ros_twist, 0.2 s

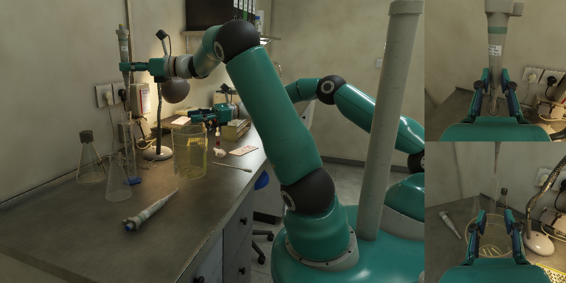R 580 285 1118, 5 100 -5, 99 -4 15, 37. L 580 497 1294, 50 87 0, 87 -50 0, 22. Camera -384 580 1343, 89 -34 -30, -36 -93 -1

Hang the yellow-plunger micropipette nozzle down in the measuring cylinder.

right_twist: {linear: {x: 0.000, y: 0.000, z: 0.000}, angular: {x: 0.00, y: 0.00, z: 0.00}}
right_gripper: {position: 0.040}
left_twist: {linear: {x: 0.024, y: 0.038, z: -0.145}, angular: {x: 0.00, y: 0.00, z: 0.00}}
left_gripper: {position: 0.000}
